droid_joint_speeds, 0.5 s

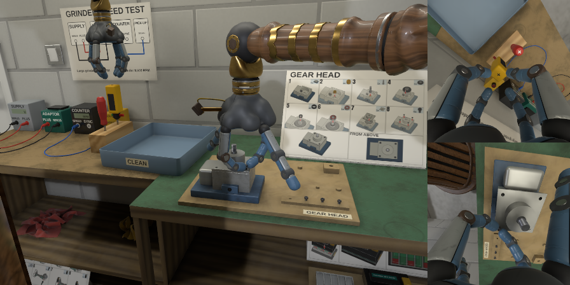R joints 53 50 -110 113 46 -90 97, 505 -116 951, 0 0 -100, 87 -50 0, 7, tips 0 -13 163, 143 0 160, 0 13 162, -144 0 160. L joints 55 76 -88 70 76 -86 24, 776 513 1131, 0 0 -100, -99 -16 0, 52, tips 0 36 179, 36 0 179, 0 -35 178, -35 0 179. Torso joints 581. Base. Camera -123 -333 1251, 85 41 -33, 42 -91 -4

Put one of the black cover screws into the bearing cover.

[0.01, 0.00, -0.01, -0.01, -0.01, 0.01, -0.01, 0.95, 0.000, -0.004, 0.000, 0.000, 0.000, 0.000, 0.000, 0.004, 0.002, 0.000, 0.000, 0.000, 0.00, 0.00, 0.00, 0.00, 0.00, 0.00, 0.00, 0.73, 0.000, 0.000, 0.000, 0.000, 0.000, 0.000, 0.000, 0.000, 0.000, 0.000, 0.000, 0.000, 0.000, 0.000, 0.000, 0.000]
